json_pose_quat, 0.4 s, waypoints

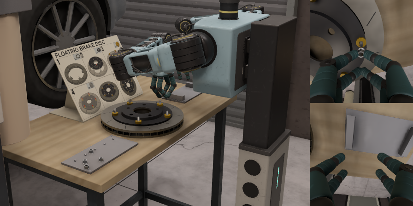R 382 -324 968, -10 -2 -99, 17 -99 0, 59, tips 19 -37 131, 19 38 131, -19 37 131, -19 -37 131. L 360 -99 942, -9 3 -99, -32 -95 0, 6, tips 19 10 130, 19 -12 131, -19 -5 128, -19 5 128. Base. Camera -565 1375 1546, 52 -78 -35, -84 -55 0
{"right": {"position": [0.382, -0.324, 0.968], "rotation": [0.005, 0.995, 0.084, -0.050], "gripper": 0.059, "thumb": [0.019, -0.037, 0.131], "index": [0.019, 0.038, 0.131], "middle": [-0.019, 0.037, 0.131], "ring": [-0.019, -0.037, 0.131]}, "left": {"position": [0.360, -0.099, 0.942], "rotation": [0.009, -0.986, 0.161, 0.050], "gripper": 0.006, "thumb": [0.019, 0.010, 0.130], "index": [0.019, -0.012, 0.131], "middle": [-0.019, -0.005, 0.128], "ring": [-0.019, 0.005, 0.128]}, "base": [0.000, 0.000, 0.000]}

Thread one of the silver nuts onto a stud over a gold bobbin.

{"right": {"gripper": 0.058, "middle": [-0.019, 0.038, 0.131]}, "left": {"position": [0.364, -0.100, 0.936], "gripper": 0.000, "thumb": [0.019, -0.010, 0.119], "index": [0.019, 0.023, 0.108], "middle": [-0.019, 0.019, 0.112], "ring": [-0.019, -0.019, 0.112]}}
